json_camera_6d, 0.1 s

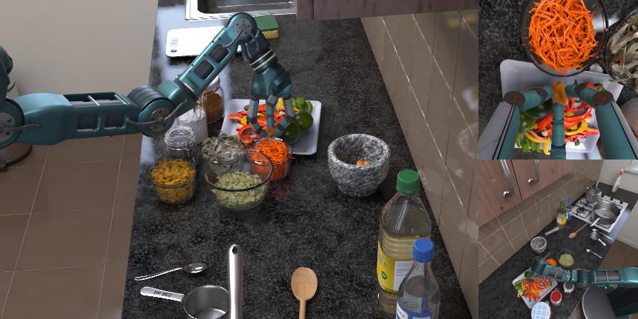R 72 -70 1796, 4 84 55, -87 -24 42, 21, tips 0 -16 153, 17 10 153, -17 10 153. Camera 1951, -6 -81 -58
{"arm": {"position": [0.072, -0.070, 1.796], "rotation": [-0.486, 0.493, -0.722, -0.873, -0.240, 0.424], "gripper": 0.021, "thumb": [0.000, -0.016, 0.153], "index": [0.017, 0.010, 0.153], "middle": [-0.017, 0.010, 0.153]}}

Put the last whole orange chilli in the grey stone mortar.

{"arm": {"position": [0.076, -0.095, 1.773], "rotation": [-0.470, 0.504, -0.725, -0.881, -0.228, 0.413], "gripper": 0.006, "thumb": [0.000, -0.012, 0.151], "index": [0.010, 0.006, 0.150], "middle": [-0.011, 0.007, 0.150]}}
